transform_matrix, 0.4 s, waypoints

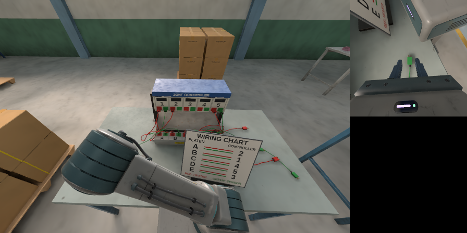R 232 271 83, -18 -56 -81, -95 30 1, 35. Base. Camera 5 152 766, 71 1 -70, 1 -100 0
matrix: -0.239 -0.954 -0.184 0.232 -0.774 0.301 -0.557 0.271 0.586 0.009 -0.810 0.083; gripper: 0.035
base: 0.000 0.000 0.000

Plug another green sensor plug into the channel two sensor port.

matrix: -0.277 -0.940 -0.201 0.226 -0.763 0.342 -0.549 0.273 0.584 0.001 -0.812 0.076
base: 0.000 0.000 -0.001
